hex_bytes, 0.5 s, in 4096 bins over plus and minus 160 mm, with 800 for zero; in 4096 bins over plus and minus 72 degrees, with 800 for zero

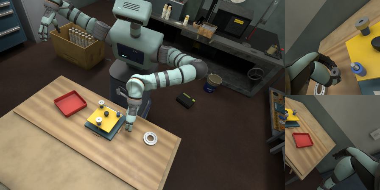R -378 475 756, 0 100 0, -36 0 -93, 81, tips 13 -10 103, 18 89 104, 3 90 105. L 40 668 397, 1 100 0, 1 0 100, 21, tips 13 -23 104, 20 -56 105, 6 -56 105. Base. Camera 740, 12 74 66, 99 -16 0

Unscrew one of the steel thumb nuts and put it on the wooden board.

7FF8008008008008000008008008008008008008008008007D07E19C88027FF8E9ED7800800800800800800800800800800800800
